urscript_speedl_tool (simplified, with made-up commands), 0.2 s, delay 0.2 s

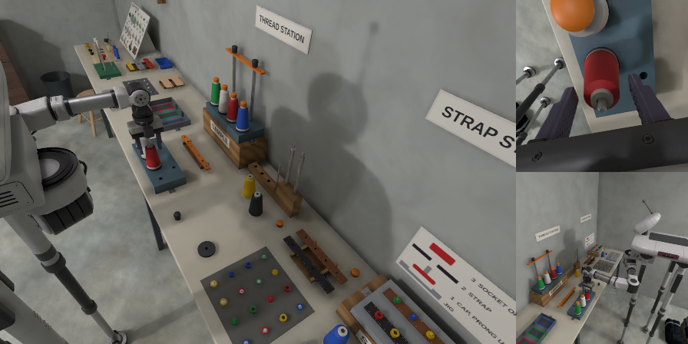R -358 695 878, 0 100 0, 84 -1 54, 60. Base. Camera 830, 5 67 74, 100 -8 0

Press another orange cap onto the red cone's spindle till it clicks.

speedl(in_tool([-0.055, -0.002, -0.096, 0.01, 0.02, 0.02]), a=5)
rq_move(116)
set_base([0.000, 0.000, 0.00])
